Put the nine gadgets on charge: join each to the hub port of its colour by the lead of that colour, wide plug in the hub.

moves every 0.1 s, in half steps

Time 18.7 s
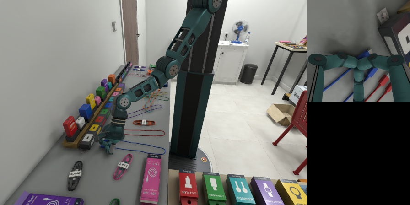C531 R445642385453588508471476593001t500489636i505503634m491505636e516562432

R498486500
R500478500t500505497i496498498m506497496
R500472500
R500472500
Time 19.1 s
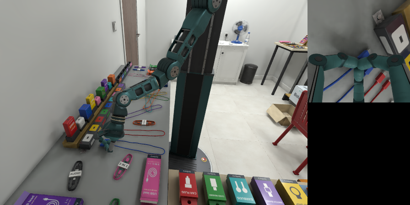C531 R445638385453588508472477593001t500490636i505503635m491505636e518564433

R500480498t500505497
hold
hold
hold
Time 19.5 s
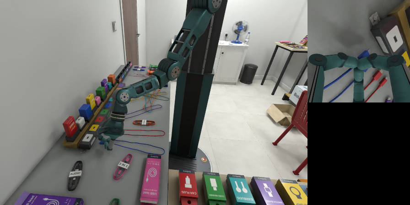C531 R445636385453588508472477593001t500490637i505503635m491505636e519564434

R500478504504492500500t500506496i495497496m507496495
R501458512510480499500t500508494i492495493m510494492
R499462524520458499500t500509494
R500480536528436498500i491495492m511493491
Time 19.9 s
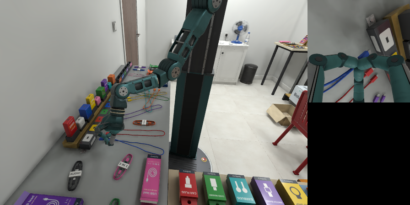C531 R445630387452588507458470586001t500490636i505503635m491505636e519565435

R499492544528424496500t500510493i489494491m513493490
R499500546526420495500t500511492i488493490m514492489
R499504548522418493500t500512491i487493489m515491488
R501506550518418493500
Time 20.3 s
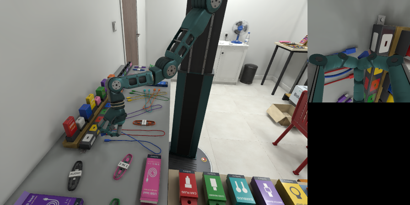C531 R445629396453588496420460544000t500490637i505503635m491505636e515563438

R501504554516418493500
R501504556514416493500m515491487
R499500558512416495500
R500500562512416497500
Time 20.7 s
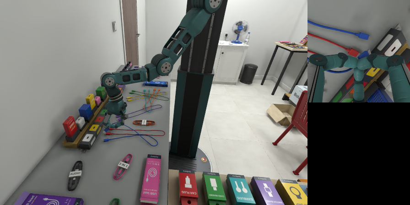C531 R445630407464591479409461488000t500490637i505503635m491505636e510561442

R502500564516418497500
R502496566520418499500
R500492566524418501500
R498492568528420502500
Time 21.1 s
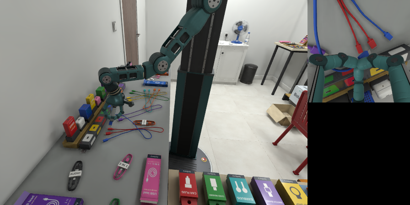C531 R446630421479594475431467435000t500490637i505503635m491505636e508561445

R496490568534422504500
R494488570540424506500
R492484569546428507500
R490484569551432511500
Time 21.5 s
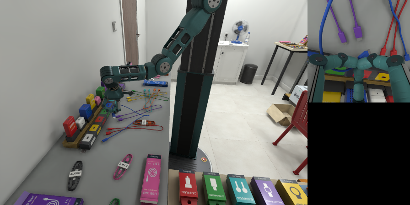C531 R444627436486599492477489403000t500490637i505503635m491505636e511563445

R488480569553436517500
R484478569555440523500
R480476569554444533500
R476476569549448543500
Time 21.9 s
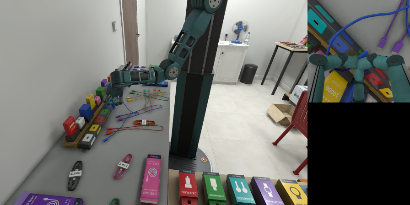C531 R440623451469593519518526405000t500490637i505503635m491505636e523571448

R472478568529454558500
R467484558508462566500
R472504538493474552500
R479522517490486533500
